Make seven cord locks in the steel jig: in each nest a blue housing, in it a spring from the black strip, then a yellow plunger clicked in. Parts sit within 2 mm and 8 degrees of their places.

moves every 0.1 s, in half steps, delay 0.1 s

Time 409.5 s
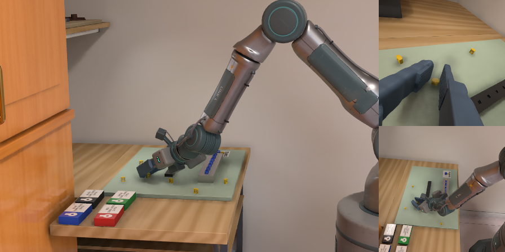C513 R462632694435550558567501574017e557521645

R500498500498500501493
hold
R502496499500500500500
hold
hold
R503494501500500500497
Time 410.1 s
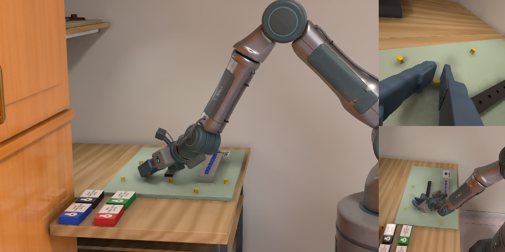C513 R462632693435550558567501574012e557521645

R503492501
R503484501
R502480499
R502478499
R502482499
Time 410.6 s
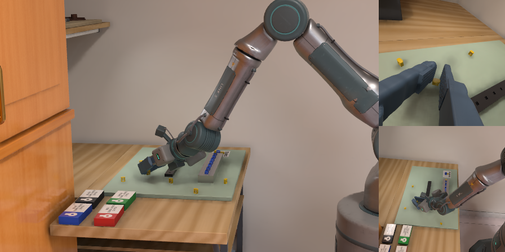C513 R462629694435550558567501574012e558520645

R503488501
hold
R503496501
hold
R503496501499502503500
R508492505492514507500
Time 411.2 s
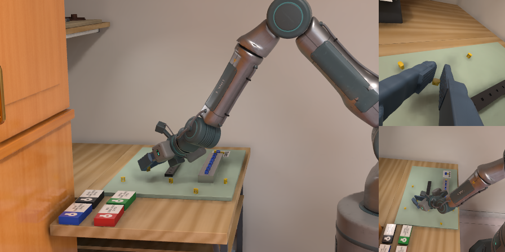C513 R462627694435550558567501574012e560518644

R517486511483530512500
R524480515475546520500
R530482519469558526500
R533486520464564530500
R533488522462568531500
